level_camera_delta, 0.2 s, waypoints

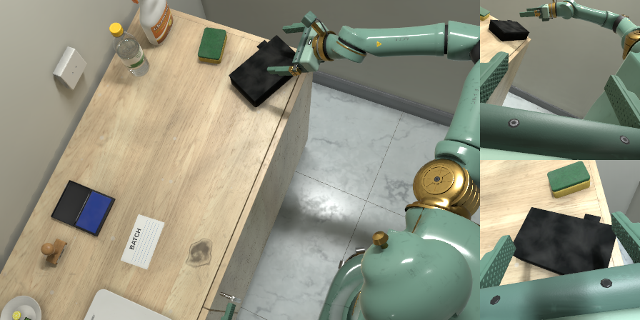R -11 1164 649, -78 56 29, 34 -1 94, 110. L -66 1028 0, 30 7 95, 92 -27 -27, 110. Camera 1313, -9 95 29, 100 10 0

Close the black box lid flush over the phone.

done
